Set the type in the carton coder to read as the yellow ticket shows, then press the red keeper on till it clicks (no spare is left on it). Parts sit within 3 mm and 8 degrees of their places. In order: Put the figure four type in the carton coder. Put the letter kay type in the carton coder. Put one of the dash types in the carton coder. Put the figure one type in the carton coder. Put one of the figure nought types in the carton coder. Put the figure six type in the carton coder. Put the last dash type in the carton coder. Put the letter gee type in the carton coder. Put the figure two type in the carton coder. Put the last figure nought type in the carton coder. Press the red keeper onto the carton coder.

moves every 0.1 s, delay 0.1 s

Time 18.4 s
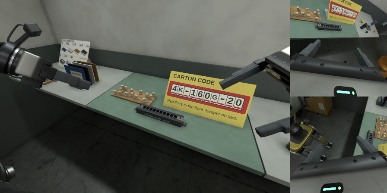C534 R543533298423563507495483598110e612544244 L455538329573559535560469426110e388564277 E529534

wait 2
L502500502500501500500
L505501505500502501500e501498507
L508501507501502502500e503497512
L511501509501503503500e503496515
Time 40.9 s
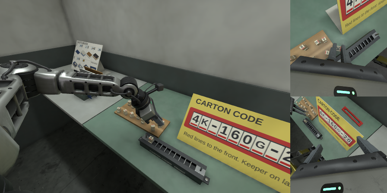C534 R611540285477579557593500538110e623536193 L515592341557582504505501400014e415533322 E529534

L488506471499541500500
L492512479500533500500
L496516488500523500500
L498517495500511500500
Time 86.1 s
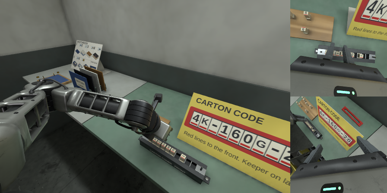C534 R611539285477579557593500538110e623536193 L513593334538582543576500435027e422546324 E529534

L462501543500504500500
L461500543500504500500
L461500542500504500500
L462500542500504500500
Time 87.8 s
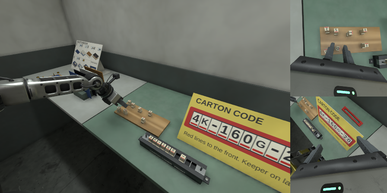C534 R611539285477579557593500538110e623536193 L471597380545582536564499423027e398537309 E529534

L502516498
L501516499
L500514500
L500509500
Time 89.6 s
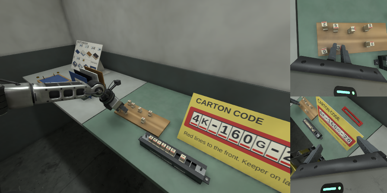C534 R611539285477579557593500538110e623536193 L471604380545582536563500422014e399539309 E529534

L514469485500513500500
L528478468500521500500
L538489458500524500500
L541495454500524500500
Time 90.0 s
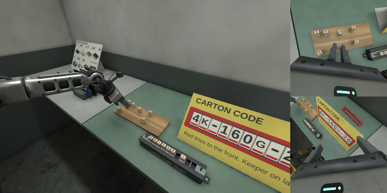C534 R611539285477579557593500538110e623536193 L480591370552582525543500410014e398537309 E529534

L541499454500524500500
L540500454500524500500
L540500454499523500500e518503515
L540500454499523500500e521501517
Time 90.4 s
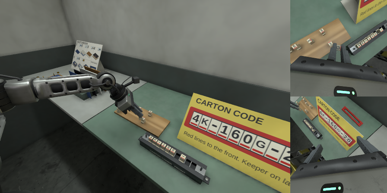C534 R611539285477579557593500538110e623536193 L496591352557582507512500401014e402539312 E529534

L540500455500523500500e526506518
L539500455500523500500e529508518
L539501455500523500500e536507519
L539502455500524500500e539508518
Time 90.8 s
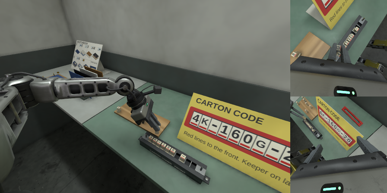C534 R611539285477579557593500538110e623536194 L514590332556582486476500403014e414541320 E529534

L534507462500522499500e538510514
L523514473499519499500
L513517485499513500500
L505516495
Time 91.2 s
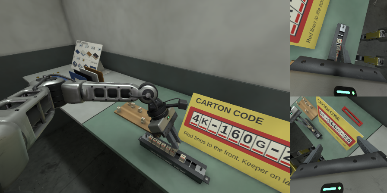C534 R611539285477579557593500538110e623536194 L528594315548582468445500416014e430545327 E529534

L501512499
L499506500
L500502500
hold
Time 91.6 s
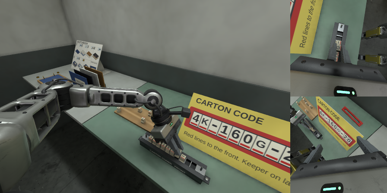C534 R611539285477579557593500538110e623536193 L530599314547582466442500419014e432548327 E529534

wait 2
L500501501
L500502501
L500503501
L500505500
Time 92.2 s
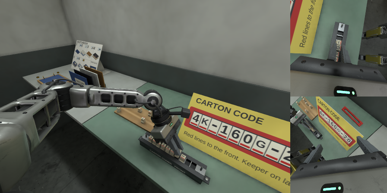C534 R611539285477579557593500538110e623536193 L530600314547582466442500419014e433548327 E529534

L500506500
L500505500
L500505500
L500506500
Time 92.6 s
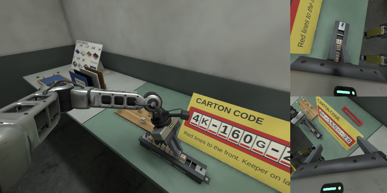C534 R611539285477579557593500538110e623536193 L530602314547582466442500419014e433549327 E529534

L500505500
L500504500
hold
hold
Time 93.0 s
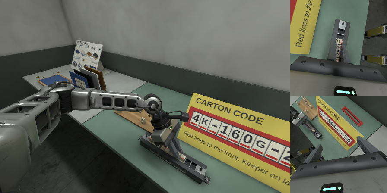C534 R611539285477579557593500538110e623536193 L530604314547582466442500419014e433550327 E529534

L500500500500500500513
hold
hold
hold
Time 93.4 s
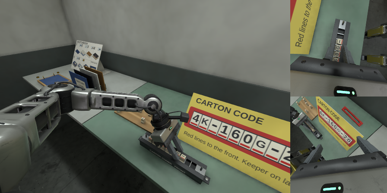C534 R611539285477579557593500538110e623536193 L530604314547582466442500419027e433550326 E529534

hold
L500495500
L500488501
L496481507500493500500
L491477516500484500500
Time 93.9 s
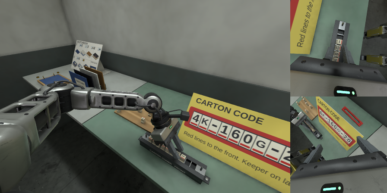C534 R611539285477579557593500538110e623536193 L530602314547582466442500419027e433549327 E529534

L484481530500476500500
L477489543500471500500
L473495550500469500500
L472499552500469500500
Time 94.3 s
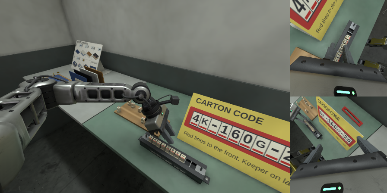C534 R611539285477579557593500538110e623536193 L523594327555582484472500404027e421544324 E529534

L472500552500470500500e479491490
L472500552500470500500
L472500553501469500500
L472501553501469500500
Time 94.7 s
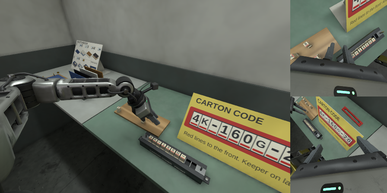C534 R611539285477579557593500538110e623536193 L510593350557582510519499402027e412541319 E529534

L472501552500469500500
L472501552500469500500
L475503546500471501500
L481506536500475501500
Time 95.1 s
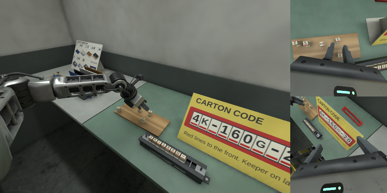C534 R611539285477579557593500538110e623536193 L497594373545582536562500422027e410540318 E529534

L488508524500481500500
L493508513500487500500
L497506505500492500500
L499504502501496500500
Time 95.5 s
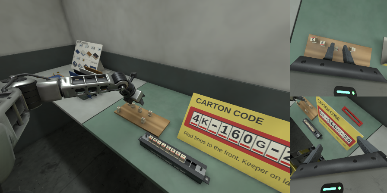C534 R611539285477579557593500538110e623536193 L491597385532582547583499445027e414542320 E529534

hold
hold
hold
L501507499500499500500e503499502
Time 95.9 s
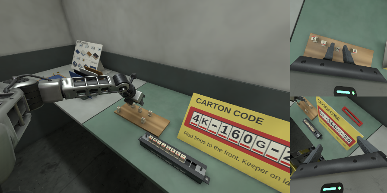C534 R611539285477579557593500538110e623536193 L491598385531582549585500447027e414542320 E529534

L502514499
L502516500500499500500
L501517499
L500514500
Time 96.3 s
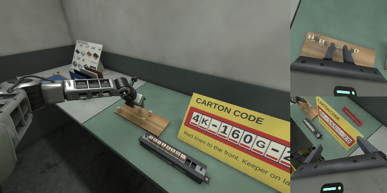C534 R611539285477579557593500538110e623536193 L491603385530582549585500448027e415543321 E529534

L500509500
L500505500
hold
hold
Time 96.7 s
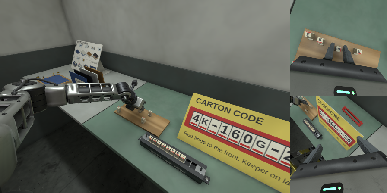C534 R611539285477579557593500538110e623536193 L492607385530582549585500448027e416545321 E529534

hold
L500500500500500500483
hold
hold
hold
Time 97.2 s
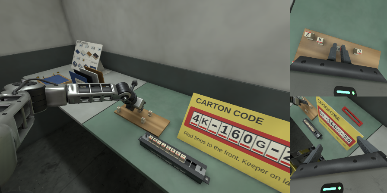C534 R611539285477579557593500538110e623536193 L491607385530582549585500448014e416545321 E529534

L500496500
L500489500
L501478498500503500500
L503468494500508500500
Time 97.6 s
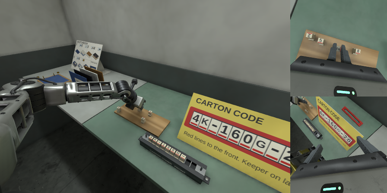C534 R611539285477579557593500538110e623536193 L492604385530582549585500447014e415544321 E529534

L511468482500516500500
L523478463500526500500
L530489450500531500500
L532495446500531500500
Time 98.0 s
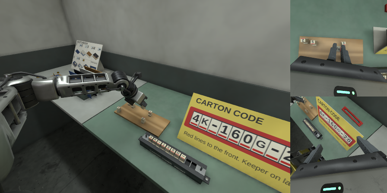C534 R611539285477579557593500538110e623536193 L500592370546582535561500421014e411540319 E529534

L533499446499530500500e504498503
L533500445499530500500
L533500445500529500500
L533501446500529500500
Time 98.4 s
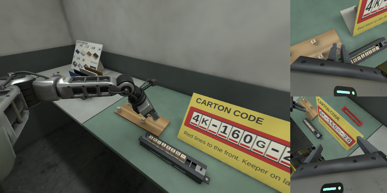C534 R611539285477579557593500538110e623536193 L513592349555582515525500403014e413540320 E529534

L532501446499529500500
L532500446499529500500
L532501447500530500500e533503513
L532502447500531500500
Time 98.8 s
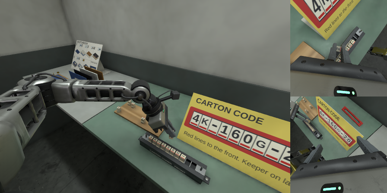C534 R611539285477579557593500538110e623536193 L528592325556582489480500402014e423543325 E529534

L526506456500528500500
L518512470499523499500
L509515484499516499500
L503515494500507500500
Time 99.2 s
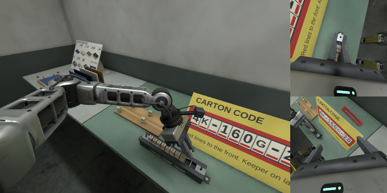C534 R611539285477579557593500538110e623535194 L538595308548581467444500417014e439545329 E529534

L500512499
L500507500
hold
hold
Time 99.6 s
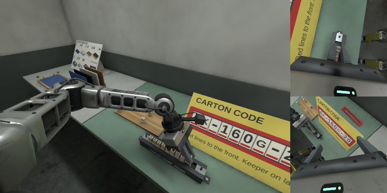C534 R611539285477579557593500538110e623535194 L538600308547582466441500419014e441548329 E529534

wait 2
L501501500
L501502501
L501503501
L501504500
L500505500
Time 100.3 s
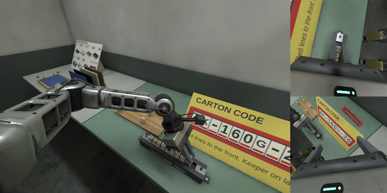C534 R611539285477579557593500538110e623535194 L539600308547582466441500419014e441549329 E529534

L500506500
L500506500
L500507500
L500505500
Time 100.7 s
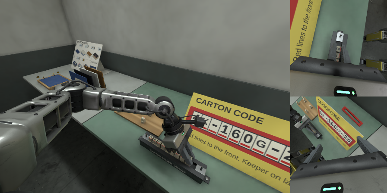C534 R611539285477579557593500538110e623535194 L539603308547582466441500419014e442550328 E529534

L500504500
hold
hold
L500499500500500500513
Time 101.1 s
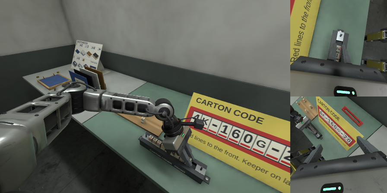C534 R611539285477579557593500538110e623535194 L539605308547582466441500419014e442551328 E529534

hold
hold
hold
hold
L500496500
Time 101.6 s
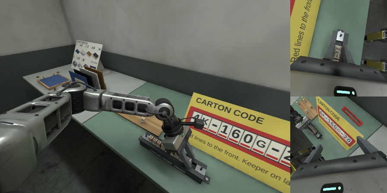C534 R611539285477579557593500538110e623535194 L539604308547582466441500419027e442550328 E529534

L500488500
L497482503500493500500
L493480507500482500500
L485482515500471500500
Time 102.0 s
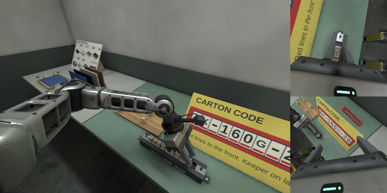C534 R611539285477579557593500538110e623535194 L538600308548582468445500416027e440548328 E529534

L475487524500464500500
L468492530500460500500
L465496533500458500500
L464498535499458500500
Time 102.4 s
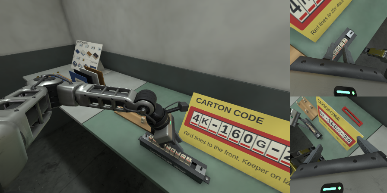C534 R611539285477579557593500538110e623536194 L528594318557582497494500400027e425544325 E529534

L463499537499459500500
L462500538500458500500e481497490
L462500537500458500500e488496493
L462501537500459500500
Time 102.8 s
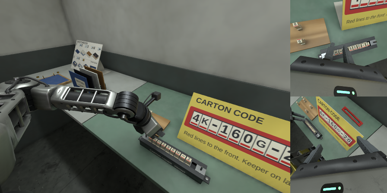C534 R611539285477579557593500538110e623536194 L511593334548582531554500416027e413543320 E529534

L462501537500458500500
L461500538500458500500
L462500537500458501500
L462501537500458501500
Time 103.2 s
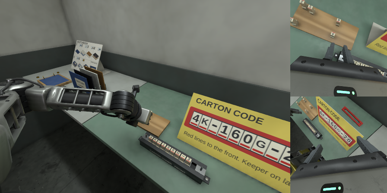C534 R611539285477579557593500538110e623536193 L494593350521582554594499465027e411543318 E529534

L462501537500459500500e512499507
L462501537499459500500
L462500536500458500500
L464502534500458500500
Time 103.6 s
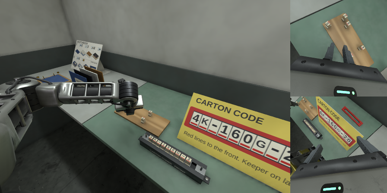C534 R611539285477579557593500538110e623536194 L477593367484582555596500528027e415544321 E529534

L466504533500459500500
L472505527500464501500
L481506519500471500500
L489507511500478500500
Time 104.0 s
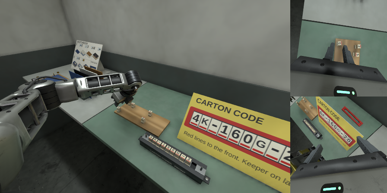C534 R611539285477579557593500537110e623536193 L462595381455582536562500578027e424546325 E529534

L495506506500485500500
L498504503500492500500
L499503501500496500500
hold
